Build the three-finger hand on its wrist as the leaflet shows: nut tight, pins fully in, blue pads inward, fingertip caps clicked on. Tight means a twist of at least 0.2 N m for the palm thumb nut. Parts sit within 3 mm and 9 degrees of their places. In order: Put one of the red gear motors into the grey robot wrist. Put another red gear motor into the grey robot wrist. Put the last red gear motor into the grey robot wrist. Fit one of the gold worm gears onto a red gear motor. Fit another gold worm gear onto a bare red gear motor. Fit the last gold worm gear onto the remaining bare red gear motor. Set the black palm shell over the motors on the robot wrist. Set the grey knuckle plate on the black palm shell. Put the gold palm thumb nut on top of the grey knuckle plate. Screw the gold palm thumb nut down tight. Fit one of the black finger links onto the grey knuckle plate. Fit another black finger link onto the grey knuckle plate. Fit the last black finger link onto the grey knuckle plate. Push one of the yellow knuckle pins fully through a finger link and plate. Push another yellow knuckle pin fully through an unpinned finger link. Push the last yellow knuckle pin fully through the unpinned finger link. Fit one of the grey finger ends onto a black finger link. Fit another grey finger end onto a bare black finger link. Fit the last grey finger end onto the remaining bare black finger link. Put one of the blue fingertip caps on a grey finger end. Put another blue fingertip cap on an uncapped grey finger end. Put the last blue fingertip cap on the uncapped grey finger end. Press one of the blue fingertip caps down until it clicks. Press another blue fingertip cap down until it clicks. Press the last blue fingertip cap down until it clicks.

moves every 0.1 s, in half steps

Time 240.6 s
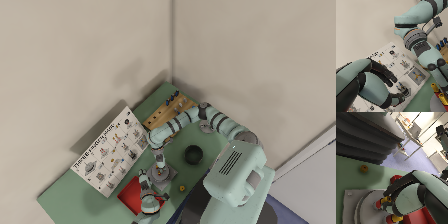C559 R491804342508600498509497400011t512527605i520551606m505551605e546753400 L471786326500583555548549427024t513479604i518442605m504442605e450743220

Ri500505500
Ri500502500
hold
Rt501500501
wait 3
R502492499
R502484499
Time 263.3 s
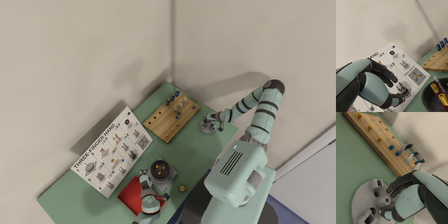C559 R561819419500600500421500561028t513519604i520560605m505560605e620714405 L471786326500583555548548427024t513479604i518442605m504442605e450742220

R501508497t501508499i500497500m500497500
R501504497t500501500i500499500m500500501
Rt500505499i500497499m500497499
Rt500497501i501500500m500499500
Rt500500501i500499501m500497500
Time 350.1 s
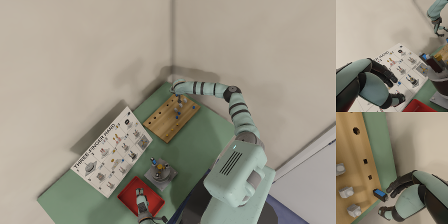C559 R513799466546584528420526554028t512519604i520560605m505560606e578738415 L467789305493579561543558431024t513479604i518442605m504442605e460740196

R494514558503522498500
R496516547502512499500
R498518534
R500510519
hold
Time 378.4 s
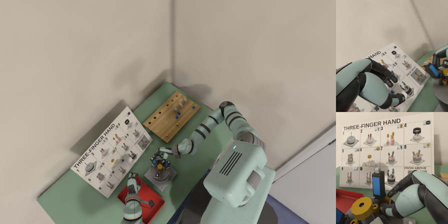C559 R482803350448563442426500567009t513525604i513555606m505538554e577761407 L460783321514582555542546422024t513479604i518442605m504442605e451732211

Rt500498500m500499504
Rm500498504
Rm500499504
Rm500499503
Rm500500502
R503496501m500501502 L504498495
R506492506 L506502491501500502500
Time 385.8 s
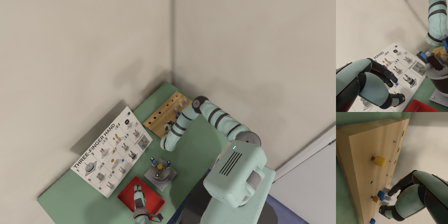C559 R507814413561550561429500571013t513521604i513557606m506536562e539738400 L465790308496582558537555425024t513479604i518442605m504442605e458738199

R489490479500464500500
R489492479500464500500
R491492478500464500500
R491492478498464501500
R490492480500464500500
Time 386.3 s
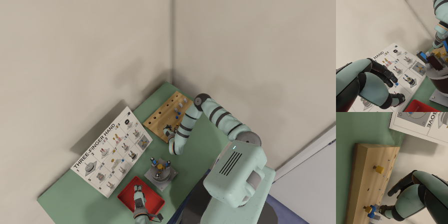C559 R502812408536550578409500542013t513521604i513557606m506536562e542736403 L465789308496582558537555425024t513479604i518442605m504442605e458738199

R490494480500464500500
R490494480500464500500e498482501
R490494480500464500500
R491494478500466500500
R489496479500468500500
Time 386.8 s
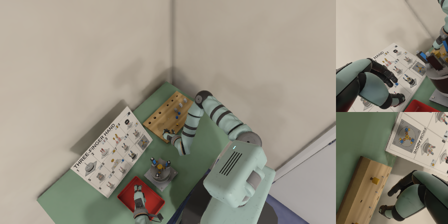C559 R498811402508550586400500509013t513521604i513557606m506536562e542731404 L465790308496582558537555425024t513479604i518442605m504442605e458738199

R491500482500472500500
R492504484498480501500e507504503
R493510488498486501500e509514504
R497514495
R501514497500498500500
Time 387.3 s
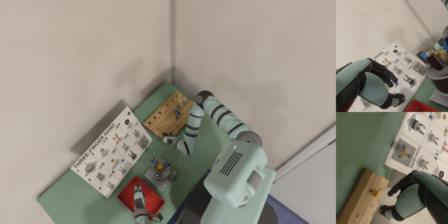C559 R495814398493550586400500491013t513521604i513557606m506536562e544733404 L465789308496582558537555425024t513479604i518442605m504442605e458738199

R502508499
R503502501
hold
R503498501
hold
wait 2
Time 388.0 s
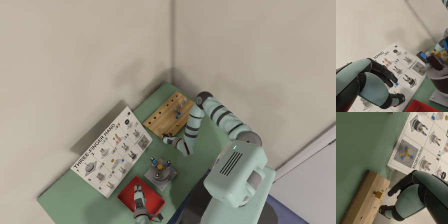C559 R495816398493550586400500491013t513521604i513557606m506536562e543734404 L465789308496582558537555425024t513479604i518442605m504442605e458738199

R502498499e527522514
Re554546523
Re563554522
Re563556515
Re562556509
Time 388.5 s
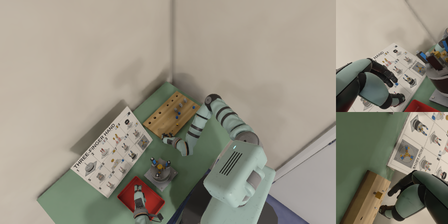C559 R495816398493551586400501492013t513521604i513557606m506536562e556745408 L465789308496582558537555425024t513479604i518442605m504442605e458738199

R502496499e559556504
Re553552498
hold
R503498501
hold
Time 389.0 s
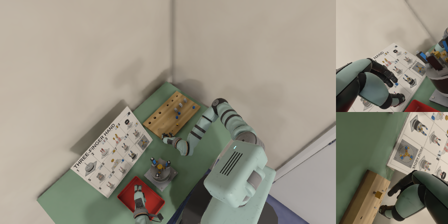C559 R495816398493550586400501491013t513521604i513557606m506536562e566754408 L465789308496582558537555425024t513479604i518442605m504442605e458738199

hold
hold
R501502497
R501508497501500502500
R501510497
R501510497t500503500i500497500
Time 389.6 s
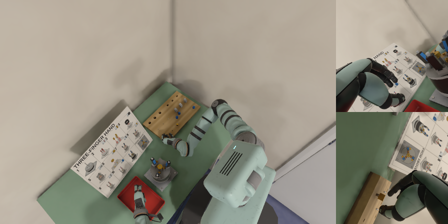C559 R495817398493550586400500491013t513521604i513557606m506536562e566756408 L465789308496582558537555425024t513479604i518442605m504442605e458738199

R502510499i500496499
R502508499t500507499i500492498m500500498
Rt499500500i500499500m500500501
R502500499t500503499i500497499m499500500
Rt500499501i500501501m500500501
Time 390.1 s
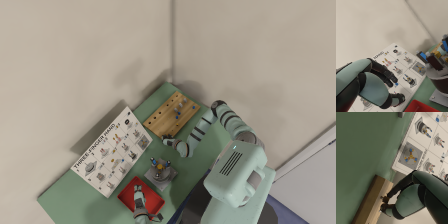C559 R495820398492550586400500491006t513525604i513552605m505536562e566757407 L465789308496582558537555425024t513479604i518442605m504442605e458738199

Rt500503501i500498501
Ri500498501
Rt500505500i500495500
Rt500506500i501494500
Rt500503499i500497499
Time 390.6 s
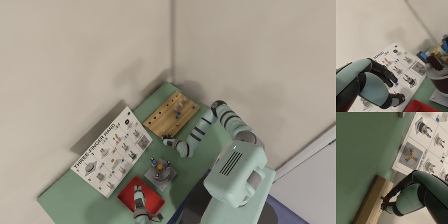C559 R495820398492550586400500491002t513528605i513550606m506536562e566757407 L465789308496582558537555425024t513479604i518442605m504442605e458738199

Rt500506498i501494498m500500499
Rt501508497i502492497m500500497
Ri501492497
Rt501509497i501491497m500500497
Rm500500497
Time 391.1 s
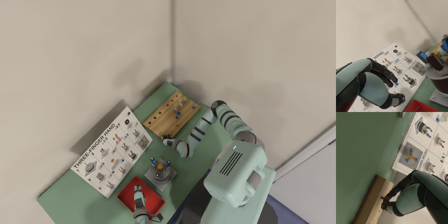C559 R495820398492550586400500491001t513529605i513549605m506537559e566757407 L465789308496582558537555425024t513479604i518442605m504442605e458738199

hold
hold
R502492499m500500497
R502484499
R502476499
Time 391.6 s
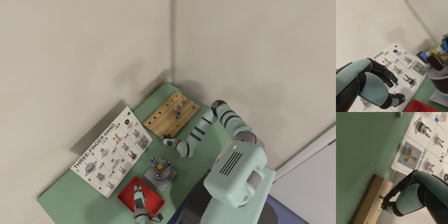C559 R495819398492550586400500491001t513530604i513549606m506537555e566757407 L465789308496582558537555425024t513479604i518442605m504442605e458738199

R501468502
R502458499498498501500m500501499
R500448496496496500500
R497440492487490498500
R494432487481484496500
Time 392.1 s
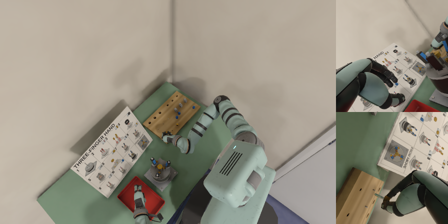C559 R494807397489555583401500487001t513530604i513549606m506538554e569749411 L465790308496582558537555425024t513479604i518442605m504442605e458738199

R490428480476480496500e514420522
R485430476474478495500
R480434472472478494500
R477440467473476491500
R473444465473476491500
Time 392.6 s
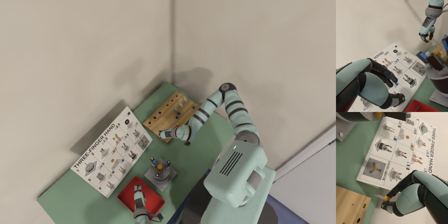C559 R489790389478573564406500467001t513530604i513549606m506538554e572729415 L465789308496582558537555425024t513479604i518442605m504442605e458738199

R472450466473478491500
R471456464474478488500
R468458463475476487500
R464462461474476485500
R462468462474478485500
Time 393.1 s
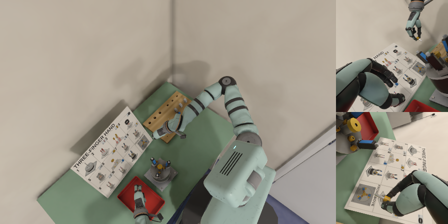C559 R480779378476589540415501447001t513530604i513549606m506538554e567716413 L465789308496582558537555425024t513479604i518442605m504442605e458738199

R461470460476478484500
R461474460476476484500
R461478460478478483500
R460482462479478482500
R460486459479476482500
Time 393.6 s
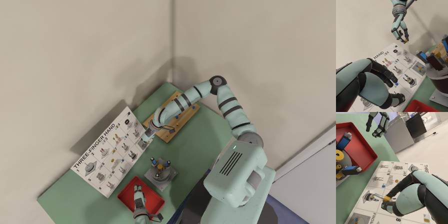C559 R469773367486598515429501430001t513530604i513549606m506538554e554711408 L465789308496582558537555425024t513479604i518442605m504442605e458738199

R461492456481476481500
R462498453482478478500
R463504452482478478500
R468512452483478480500
R472518451485478479500
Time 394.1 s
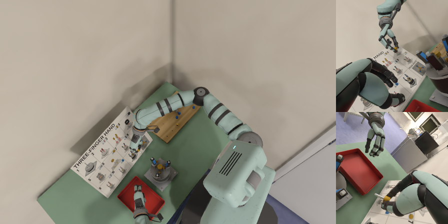C559 R458774354505600497446500416001t513530604i513549606m506538554e535721398 L465790308496582558537555425024t513479604i518442605m504442605e458738199

R481528451486478478500
R491538451488478477500e444560436
R506546456490478476500e454570437
R518552461490478476500e464566438
R528554466492478476500e471560438
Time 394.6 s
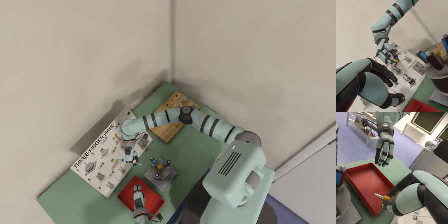C559 R457786340530595488466499406001t513530604i513549606m506538554e521737381 L465790308496582558537555425024t513479604i518442605m504442605e458738199

R538556470494478475500e479558440
R542552474495482477500e488554451
R546548479497486483500e498550471
R542538484498490489500e511544488
R536526489e517540501
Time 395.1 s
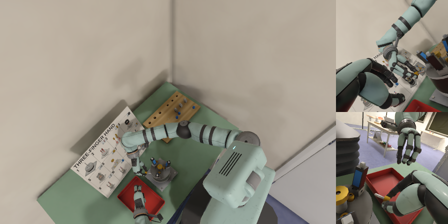C559 R468800334548587490481499402001t513530604i513549606m506538554e520752372 L465790308496582558537555425024t513479604i518442605m504442605e458738199

R527514495e516526511
R520502497e512512511
R514498496
hold
R506498501
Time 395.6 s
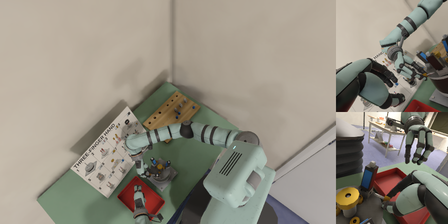C559 R472802332549587490481500402001t513530604i513549606m506538554e523756375 L465789308496582558537555425024t513479604i518442605m504442605e458738199

hold
hold
R503496501
hold
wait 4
R506498501
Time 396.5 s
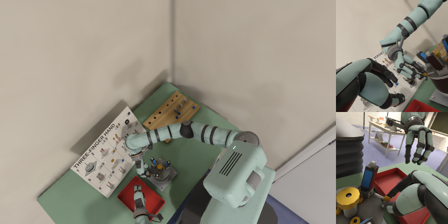C559 R472802332549587490481499402001t513530604i513549606m506538554e523756375 L465790308496582558537555425024t513479604i518442605m504442605e458738199

hold
hold
R503496501
hold
hold
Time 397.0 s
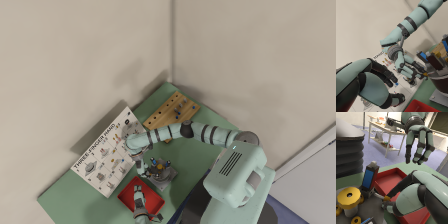C559 R473802333549587490481500402001t513530604i513549606m506538554e524756375 L465790308496582558537555425024t513479604i518442605m504442605e458738199

R506498501499504498500t502508498
R508498502501506497500
R510498501501506497500
R510498501499504498500
R509498499
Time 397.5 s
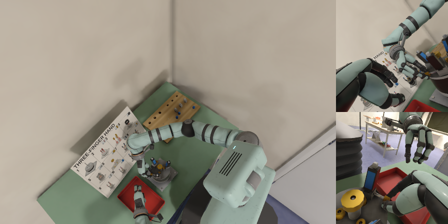C559 R474802333550586488477500403001t514529605i513549606m506538554e525757377 L465789308496582558537555425024t513479604i518442605m504442605e458738199

R509498499
R509498499
R507498500
R507498500
hold
hold
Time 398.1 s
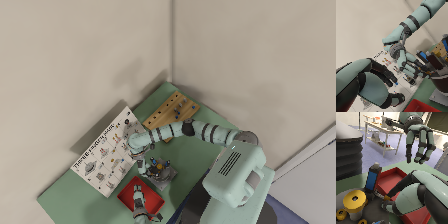C559 R475802333550586488477500403001t513530605i513549606m506538554e526757378 L465790308496582558537555425024t513479604i518442605m504442605e458738199

hold
hold
hold
R504498500
R500498500
R498498501t500508498
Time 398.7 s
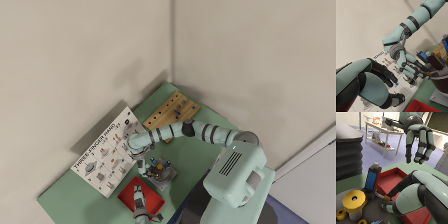C559 R474802333550586488477500403001t514529605i513549606m506538554e526757378 L465789308496582558537555425024t513479604i518442605m504442605e458738199

R494498501
R492498503
R497498502
R500498500
hold
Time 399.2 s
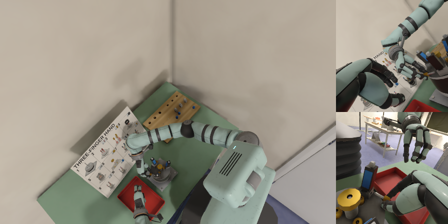C559 R473802333550586488477500403001t514529605i513549606m506538554e524756376 L465790308496582558537555425024t513479604i518442605m504442605e458738199

hold
hold
hold
R506498501501494502500
R507498500500490504500
R508498497500490504500
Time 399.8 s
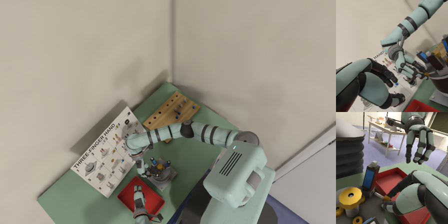C559 R473802333549587491482500402001t514530605i513549606m506538554e524756376 L465790308496582558537555425024t513479604i518442605m504442605e458738199

R509498499499492503500
R509498499
R509498499
R510498501
R509498499
